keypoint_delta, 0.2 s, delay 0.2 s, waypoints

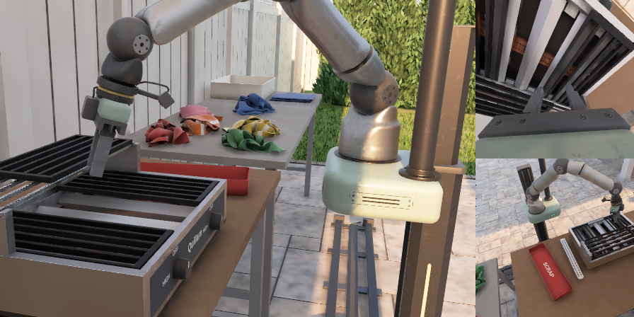R -242 241 840, -28 96 -7, 35 3 -94, 46. Camera 441, 1 26 97, 100 -3 0

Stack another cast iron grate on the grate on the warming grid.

R536513444509498521472498513
